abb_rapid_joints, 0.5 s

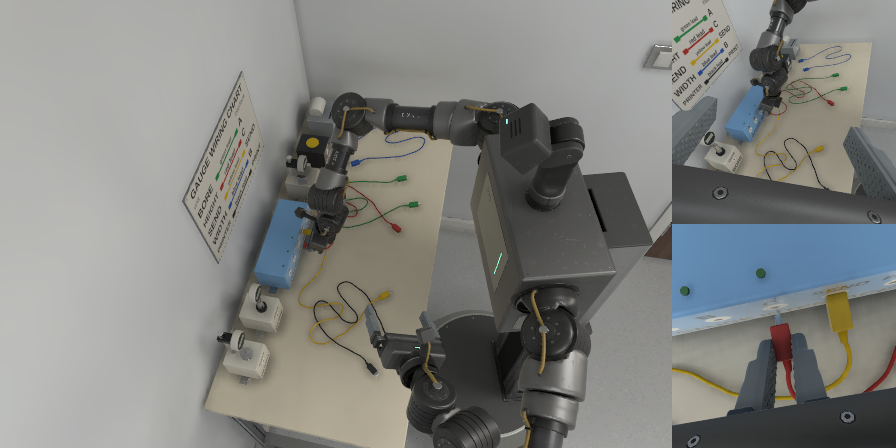R joints 81 28 -117 94 -55 -36 -11, 578 -248 880, 42 -12 -90, -26 -97 1, 15. L joints 57 71 -17 143 -48 28 -101, 359 191 1330, 17 -92 -36, -91 0 -42, 110. Torso joints 848. Base. Camera 415 605 2345, 5 -53 -85, -100 4 -8
T_ROB_R: MoveAbsJ [80.8,28.0,-116.6,94.5,-55.2,-35.6,-11.1], vmax, fine, tool0;
T_ROB_R: g_MoveTo 14.9;
T_ROB_L: MoveAbsJ [56.6,70.7,-17.1,142.8,-48.2,27.9,-100.6], vmax, fine, tool0;
T_ROB_L: g_MoveTo 110.0;
Set_torso [848.4];
Set_base [0.0,0.0,0.0];

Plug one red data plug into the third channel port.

T_ROB_R: MoveAbsJ [80.9,28.0,-116.4,91.5,-53.8,-33.8,-14.0], vmax, fine, tool0;
T_ROB_R: g_MoveTo 0.0;
T_ROB_L: MoveAbsJ [57.0,70.3,-17.4,142.6,-48.6,27.8,-100.7], vmax, fine, tool0;
